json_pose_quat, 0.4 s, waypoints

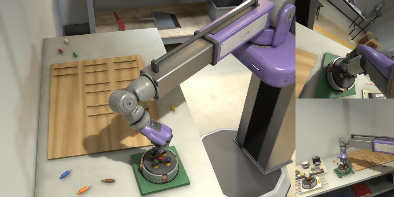R 629 245 946, 0 0 -100, -83 56 0, 0, tips 14 51 119, 24 50 120, 5 38 117, -8 29 64, -17 31 56. Base. Camera 998 915 1847, -33 -67 -67, -90 44 0
{"arm": {"position": [0.629, 0.245, 0.946], "rotation": [0.001, -0.469, 0.883, -0.002], "gripper": 0.000, "thumb": [0.014, 0.051, 0.119], "index": [0.024, 0.050, 0.120], "middle": [0.005, 0.038, 0.117], "ring": [-0.008, 0.029, 0.064], "little": [-0.017, 0.031, 0.056]}, "base": [0.000, 0.000, 0.000]}

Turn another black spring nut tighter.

{"arm": {"position": [0.628, 0.245, 0.961], "rotation": [0.001, -0.469, 0.883, 0.000], "thumb": [0.019, 0.066, 0.106], "index": [0.021, 0.043, 0.116], "middle": [0.004, 0.038, 0.116], "ring": [-0.008, 0.030, 0.064], "little": [-0.016, 0.031, 0.059]}}
